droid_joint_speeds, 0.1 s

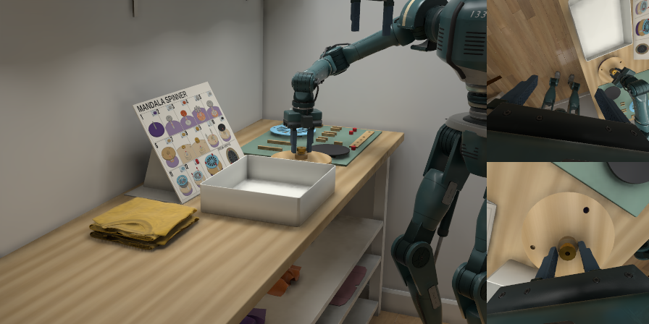R joints 49 47 -62 91 -117 87 142, 474 -280 77, 0 -2 -100, -97 24 -1, 40. L joints 128 9 -110 62 -51 97 -132, 507 51 477, 0 0 -100, 0 -100 0, 110. Torso joints 446. Base. Camera 1766 1500 668, -50 -82 -28, -86 52 0

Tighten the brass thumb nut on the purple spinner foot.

[0.15, 0.04, -0.22, 0.00, 0.11, -0.11, -2.03, 0.63, 0.00, 0.00, 0.00, 0.01, 0.00, 0.00, 0.00, 0.00, 0.000, 0.000, 0.000, 0.00]
